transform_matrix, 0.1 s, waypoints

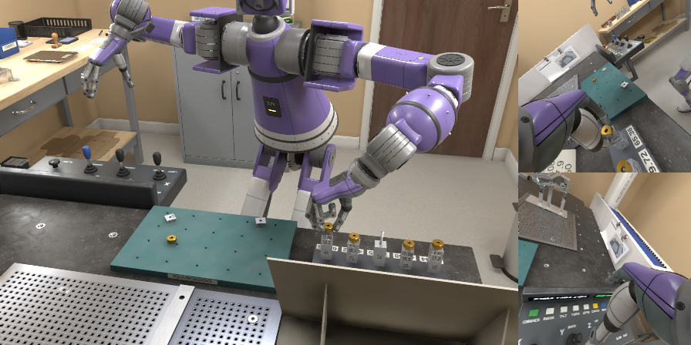R 350 -333 272, 0 0 -100, 95 -30 0, 96, tips 15 -12 123, 21 106 124, 4 106 125, -13 107 122. L 441 352 110, 0 1 -100, -31 95 1, 13, tips 15 -33 124, 23 -62 126, 6 -61 125, -10 -43 56. Camera 1225 640 695, -76 -44 -48, -50 87 -1
right matrix: 0.297 0.955 0.004 0.350 0.955 -0.297 0.000 -0.333 0.002 0.004 -1.000 0.272; gripper: 0.096; thumb: 0.015 -0.012 0.123; index: 0.021 0.106 0.124; middle: 0.004 0.106 0.125; ring: -0.013 0.107 0.122
left matrix: -0.950 -0.313 0.002 0.441 -0.313 0.950 0.007 0.352 -0.004 0.006 -1.000 0.110; gripper: 0.013; thumb: 0.015 -0.033 0.124; index: 0.023 -0.062 0.126; middle: 0.006 -0.061 0.125; ring: -0.010 -0.043 0.056

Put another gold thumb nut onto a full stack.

right matrix: 0.294 0.956 0.004 0.351 0.956 -0.294 0.000 -0.332 0.001 0.003 -1.000 0.272
left matrix: -0.998 -0.062 -0.004 0.441 -0.062 0.998 0.003 0.352 0.004 0.003 -1.000 0.109; gripper: 0.001; thumb: 0.016 -0.047 0.119; index: 0.022 -0.052 0.122; middle: 0.006 -0.055 0.123
